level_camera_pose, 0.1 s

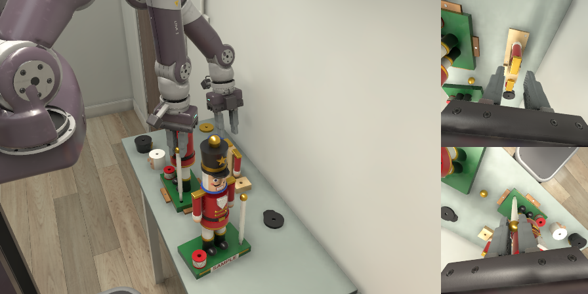R -99 581 781, 0 100 -2, -96 0 27, 17. L 30 637 952, 11 97 -23, 90 0 44, 34. Base. Camera 780, 1 59 81, 100 -1 0
R475645445500600498404500527017 L507659488511597477590500544034 B500500500

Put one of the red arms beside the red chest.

R475646445500600498404500527013 L508664488511597477589500545034
